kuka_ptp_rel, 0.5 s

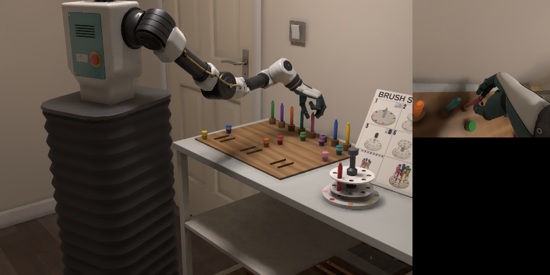R joints 44 10 47 -28 -64 57, 637 -429 102, 6 -9 -99, 56 -82 11, 21, tips 15 29 125, 23 65 125, 6 65 126, -10 40 66, -22 40 59. Torso joints 402. Base. Camera -1221 -1213 691, 78 54 -32, 56 -83 -3

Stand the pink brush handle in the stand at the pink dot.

GRIP(0.0)
SET_thumb({thumb_x 0.1, thumb_y 6.9, thumb_z 0.1})
SET_index({index_x 0.1, index_y -5.9, index_z 0.2})
SET_middle({middle_x 0.0, middle_y -7.2, middle_z 0.2})
